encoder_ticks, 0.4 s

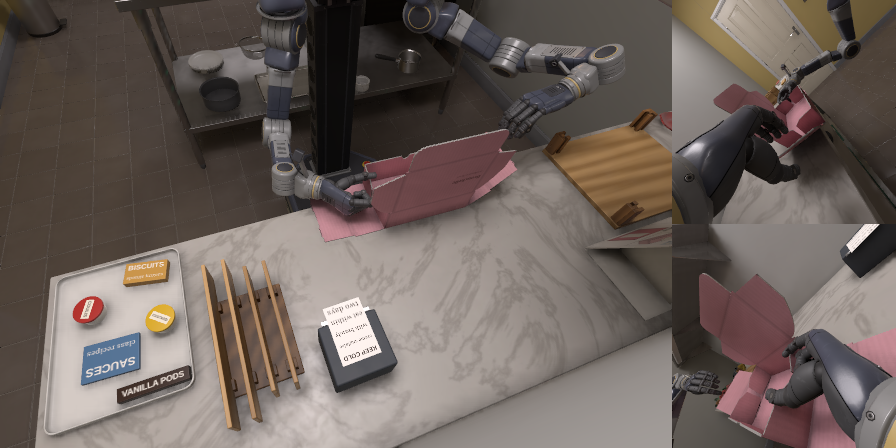R joints 41 22 -31 87 95 -61 18, 545 -112 895, 2 100 3, 100 -2 0, 39, tips 18 10 125, 16 84 127, 7 44 66, -10 40 59, -21 40 54. L joints 50 75 -47 59 115 -104 -78, 524 265 957, 12 -39 -91, 7 92 -38, 53, tips 15 -12 125, 21 -80 126, 4 -80 126, -13 -78 122, -28 -80 109. Torso joints 440. Base. Camera 1029 -406 1567, -52 20 -83, 33 94 3
2513,2294,1691,3039,3124,1355,2253,39,18,10,125,16,84,127,7,44,66,-10,40,59,-21,40,54,2614,2897,1509,2719,3351,866,1155,53,15,-12,125,21,-80,126,4,-80,126,-13,-78,122,-28,-80,109,440,0,0,2048

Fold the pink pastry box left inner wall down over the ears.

2513,2295,1691,3036,3124,1354,2252,50,15,2,125,15,91,126,6,44,70,-10,41,61,-21,40,55,2630,2805,1511,2654,3340,842,1034,35,15,-27,123,21,-70,125,4,-73,125,-13,-77,122,-28,-79,109,439,0,0,2048
